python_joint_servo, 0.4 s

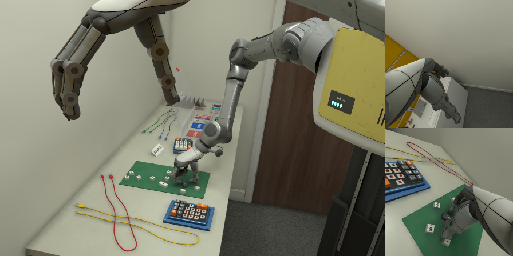R joints -27 76 -46 104 -39 -31 124, 262 -517 17, -2 0 -100, 95 -30 -2, 13, tips 16 30 122, 18 72 123, 7 47 80, -11 43 71. L joints 90 42 -59 106 64 -97 78, 674 35 577, 0 0 -100, -100 0 0, 104, tips 9 10 133, 25 -112 135, 6 -113 135, -11 -113 131. Torso joints 884. Base. Camera 784 388 697, -47 -79 -39, -87 48 7
right.servo_j([-0.475, 1.320, -0.799, 1.807, -0.675, -0.539, 2.166])
right.gripper.move(0.013)
right.move_thumb(0.016, 0.030, 0.122)
right.move_index(0.018, 0.072, 0.123)
right.move_middle(0.007, 0.047, 0.080)
right.move_ring(-0.011, 0.043, 0.071)
left.servo_j([1.566, 0.728, -1.028, 1.856, 1.115, -1.693, 1.366])
left.gripper.move(0.104)
left.move_thumb(0.009, 0.010, 0.133)
left.move_index(0.025, -0.112, 0.135)
left.move_middle(0.006, -0.113, 0.135)
left.move_ring(-0.011, -0.113, 0.131)
torso.move(0.884)
base.move(0.000, 0.000, 0.000)

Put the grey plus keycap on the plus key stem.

right.servo_j([-0.470, 1.307, -0.801, 1.794, -0.678, -0.536, 2.161])
right.gripper.move(0.003)
right.move_thumb(0.018, 0.038, 0.122)
right.move_index(0.019, 0.066, 0.123)
right.move_ring(-0.011, 0.044, 0.071)
